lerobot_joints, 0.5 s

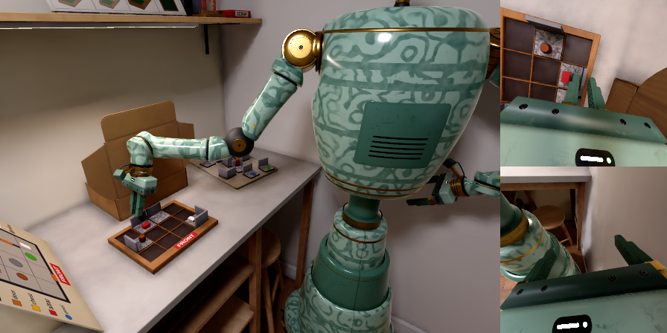R joints -61 31 -4 116 121 -28 51, 112 -198 878, 55 65 -53, 83 -48 27, 110. L joints -15 27 104 65 27 -101 84, -177 717 890, -29 13 -95, 42 91 0, 17. Torso joints 463. Base. Camera -834 234 1411, 88 16 -45, 17 -98 -1
{"right_j1.pos": -60.8, "right_j2.pos": 30.9, "right_j3.pos": -4.0, "right_j4.pos": 115.9, "right_j5.pos": 121.1, "right_j6.pos": -28.3, "right_j7.pos": 50.7, "right_grip.pos": 100, "left_j1.pos": -14.9, "left_j2.pos": 26.9, "left_j3.pos": 104.5, "left_j4.pos": 64.7, "left_j5.pos": 26.6, "left_j6.pos": -100.5, "left_j7.pos": 84.1, "left_grip.pos": 15, "t1.pos": 462.5, "forward.pos": 0.0, "left.pos": 0.0, "turn_left.pos": 0.0}

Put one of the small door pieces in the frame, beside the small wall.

{"right_j1.pos": -60.7, "right_j2.pos": 30.9, "right_j3.pos": -4.0, "right_j4.pos": 115.7, "right_j5.pos": 121.1, "right_j6.pos": -28.3, "right_j7.pos": 50.7, "right_grip.pos": 100, "left_j1.pos": -4.4, "left_j2.pos": 16.8, "left_j3.pos": 100.8, "left_j4.pos": 88.5, "left_j5.pos": 27.7, "left_j6.pos": -115.8, "left_j7.pos": 88.1, "left_grip.pos": 15, "t1.pos": 463.1, "forward.pos": -0.1, "left.pos": 0.0, "turn_left.pos": 0.0}
